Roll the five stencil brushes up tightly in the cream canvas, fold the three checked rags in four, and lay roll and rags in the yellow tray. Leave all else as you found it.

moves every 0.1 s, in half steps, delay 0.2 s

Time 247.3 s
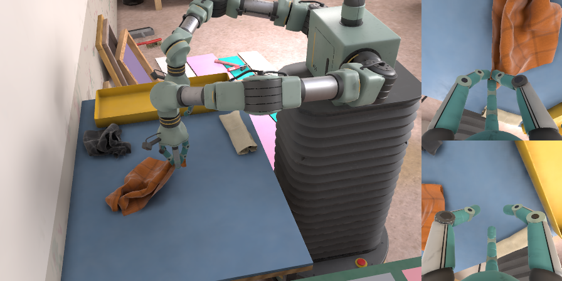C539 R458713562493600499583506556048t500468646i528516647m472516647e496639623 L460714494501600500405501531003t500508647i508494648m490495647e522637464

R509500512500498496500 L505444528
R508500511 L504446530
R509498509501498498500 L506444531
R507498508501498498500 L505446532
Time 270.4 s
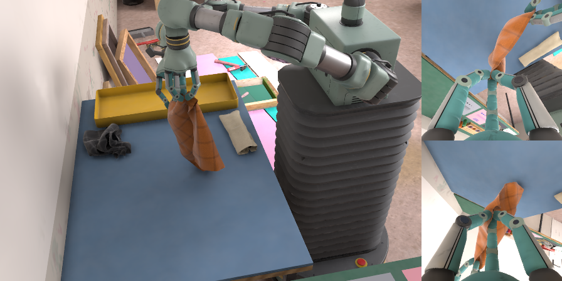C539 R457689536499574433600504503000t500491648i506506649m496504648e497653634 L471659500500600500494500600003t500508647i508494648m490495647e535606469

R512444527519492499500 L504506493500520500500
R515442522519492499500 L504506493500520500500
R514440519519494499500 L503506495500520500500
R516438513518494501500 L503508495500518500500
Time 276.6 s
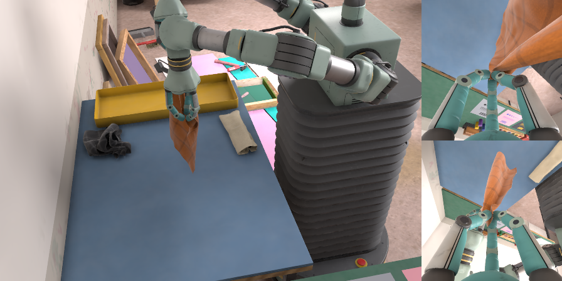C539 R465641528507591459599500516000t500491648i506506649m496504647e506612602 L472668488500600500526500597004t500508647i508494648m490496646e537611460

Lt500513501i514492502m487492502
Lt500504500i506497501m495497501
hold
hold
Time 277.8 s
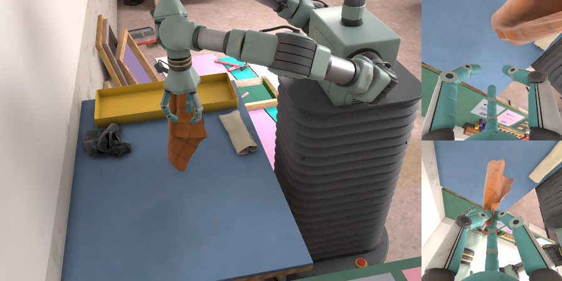C539 R465641528507591459599500516000t500491648i506506649m496503647e506612602 L472668488500600500526500597045t500530646i526485647m474485647e537611460

hold
L504498502
hold
hold
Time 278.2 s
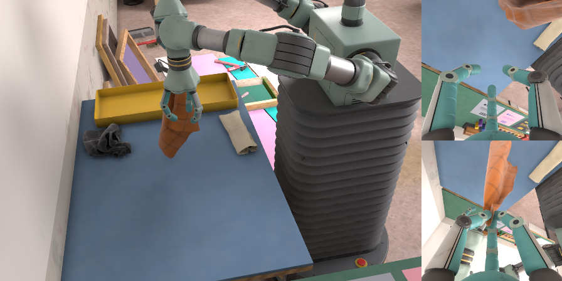C539 R465641528507591459599500516000t500491648i506506649m496503647e506612602 L472668489500600500526500597045t500530646i526485647m474485647e537611460

L504498497502494501500
L504500493504488500500
L504502489509480500500
L506504485511476501500
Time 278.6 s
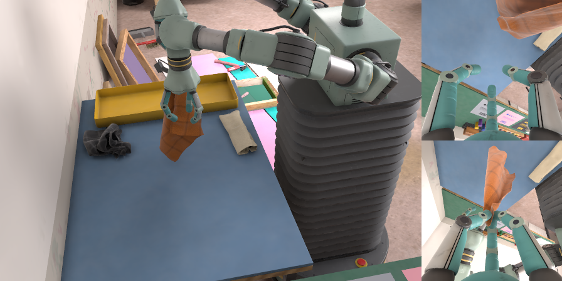C539 R465641528507591459599500516000t500491648i506506649m496503647e506612602 L472668489500600500525500597045t500530646i526485647m474485647e537611460

L506504481513470501500
L507506479513466501500
L508506477516464500500
L508506477517464498500
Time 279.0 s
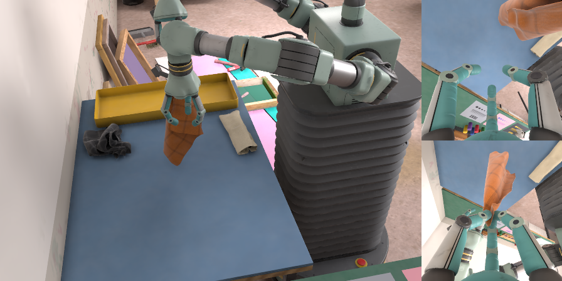C539 R465641528507591459599500516000t500491648i506506649m496503647e506612602 L472669486499600506511494599045t500530646i526485647m474485647e538613455

L506506476517464498500
L505506478515464497500
L507508479516464495500
L507508479516464495500
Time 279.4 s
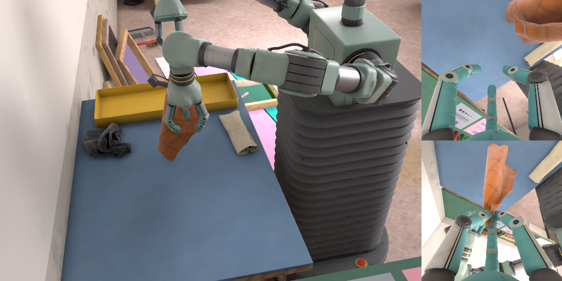C539 R465641528507591459599500516000t500491648i506506649m496503647e506612602 L473670482498599516489484598045t500530646i526485647m474485647e541617449

L506508485519464494500
L504510493519466494500
L503514499520468493500
L503516504520468493500
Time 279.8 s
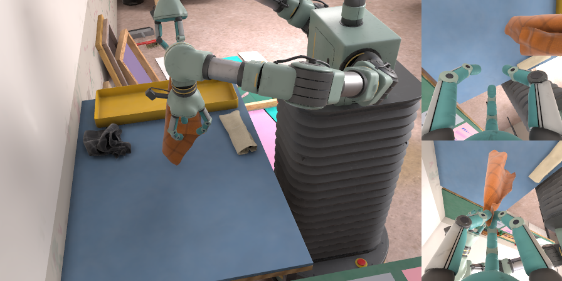C539 R465641528507591459599500516000t500491648i506506649m496503647e506612602 L473672478496597526466474591045t500530646i526485647m474485647e544621443

L502516505523468492500e504526484
L503516506524468490500e504526484
L503516506522468489500
L503516506522470489500
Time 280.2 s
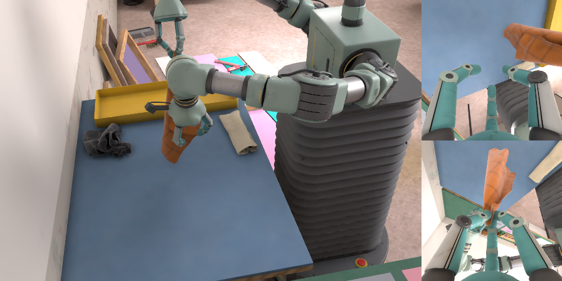C539 R465641528507591459599500516000t500491648i506506649m496503647e506612602 L473675478494593535450467580045t500530646i526485647m474485647e546626439

L502518505523470487500
L503516504523470487500
L502516505524472486500
L502516505522472485500
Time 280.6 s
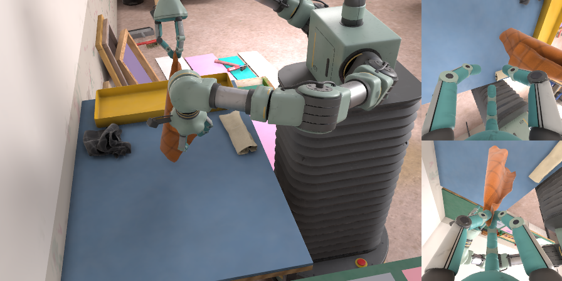C539 R465641528507591459599500516000t500491648i506506649m496503647e506612602 L473678479492587548431460561045t500530646i526485647m474485647e547631435

L502516505523472483500
L502518505523472483500
L502518505523474483500
L503516506523474483500
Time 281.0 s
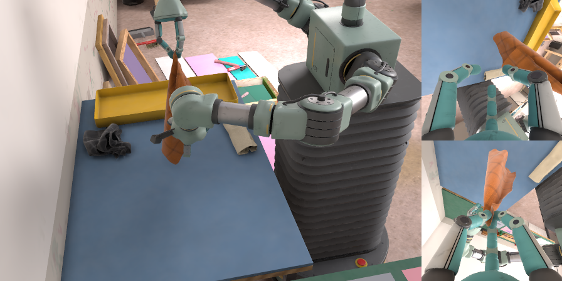C539 R465641528507591459599500516000t500491648i506506649m496503647e506612602 L473681480491581558420460544045t500530646i526485647m474485647e549636432

L504516505524474481500
L504516505525476479500
L502518505525478479500
L502516505523478479500
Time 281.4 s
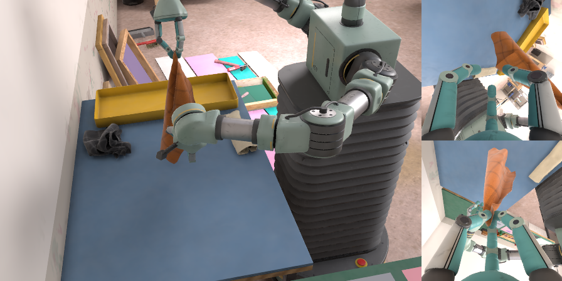C539 R465641528507591459599500516000t500491648i506506649m496503647e506612602 L473685480489572568409465522045t500530646i526485647m474485647e550642430

L502518505523478479500
L502516505524478477500
L502518505524480477500
L501516507524480477500
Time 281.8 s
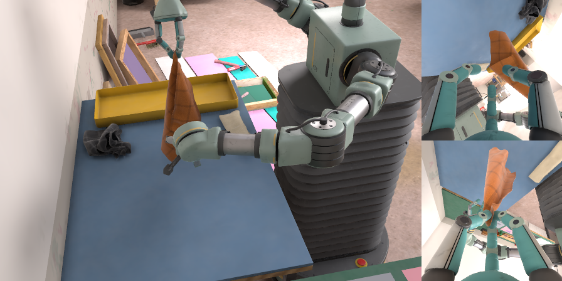C539 R465641528507591459599500516000t500491648i506506649m496503647e506612602 L473688481488563577403476504045t500530646i526485647m474485647e551647428

L503516506521484478500
L503512506520486481500
L502508505515490485500
L503504504510492490500
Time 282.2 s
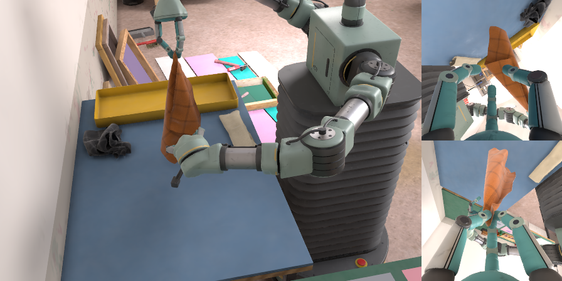C539 R465641528507591459599500516000t500491648i506506649m496503647e506612602 L473692482487553584401491490045t500530646i526485647m474485647e551653427

L503500504506496494500
hold
hold
hold
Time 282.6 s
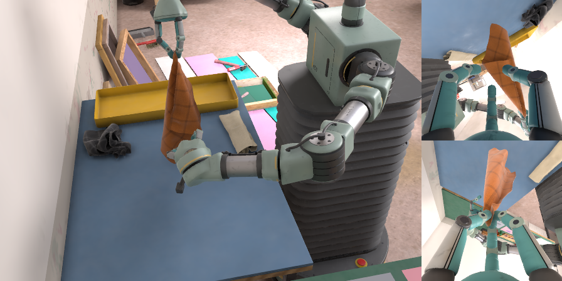C539 R465641528507591459599500516000t500491648i506506649m496503647e506612602 L473693482486547587401500484045t500530646i526485647m474485647e552655427

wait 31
R505496503500504500500 L503498504500498500500
R505496503500510500500 L503498506498496499500
R505496503500518500500 L504498509498494499500
R504498505502526501500 L506496515497492501500
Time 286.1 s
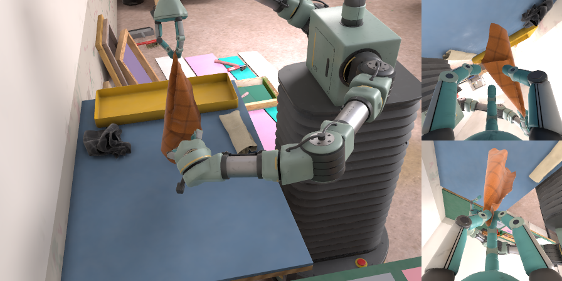C539 R465641528506591459599500515000t500491648i506506649m496503647e506612602 L473693482486547587401500483045t500530646i526485647m474485647e552656427

R504498505502532501500 L505496516497490501500
R505498503500534500500 L506496517496490500500
R505498503500534500500 L505498516496488498500
R505498503497536501500 L506498517496488498500
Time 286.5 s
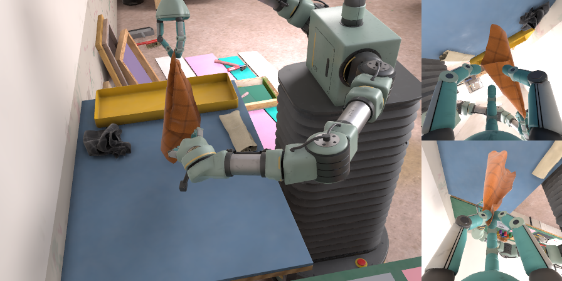C539 R465641528499591459600500499000t500491648i506506649m496503647e506611605 L473693484481548585402500478045t500530646i526485647m474485647e554655426

R505498503497536501500 L505498516498488499500
R505496503497536501500 L505496516497488501500
R505496503500536500500 L505498516497488501500
R505498503501536498500 L506498517498488499500
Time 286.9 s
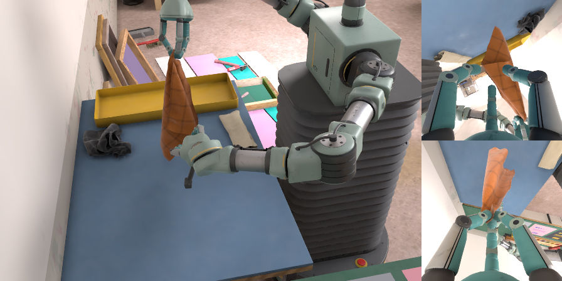C539 R466641528490591459597500477000t500491648i505506649m496503647e507610609 L473693487475550583404501471045t500530646i526485647m474485647e557654424

R504498502503536499500 L506498517498488499500
R506498501500536500500 L505498516500488500500
R504498500500536500500 L505498516500488500500e505488498
R505498503499536502500e511486492 L506498517500488500500e505488498
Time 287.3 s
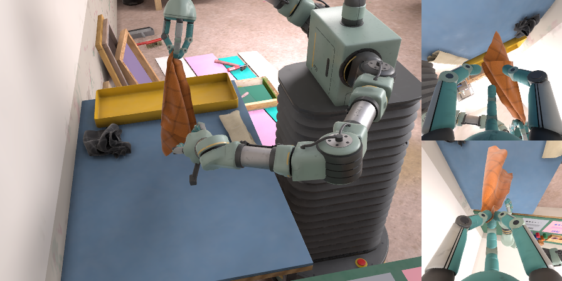C539 R466641528482591463590500456000t500491648i505506649m495503647e508608610 L474693489469551580407501464045t500530646i526485647m474485647e559654423

R504498502499536502500 L506496517497488501500e503490499
R505496503499536502500 L505496516497488501500
R504498502500536500500 L505498516499488502500
R504498502500536500500 L505498516500488500500
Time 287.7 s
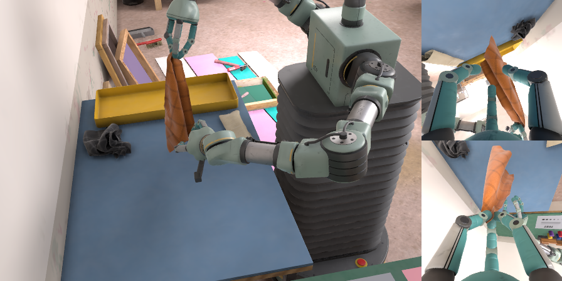C539 R466641528473591468577500437000t500491648i504507649m495503648e510605609 L474694492463551578410500457045t500530646i526485647m474485647e561652422

R504498502501536498500 L506498517500488500500
R504498500500536500500 L506496517500488500500
R504496500500538500500 L506498517502486501500
R504496502499536502500i479483483 L505498516502486501500
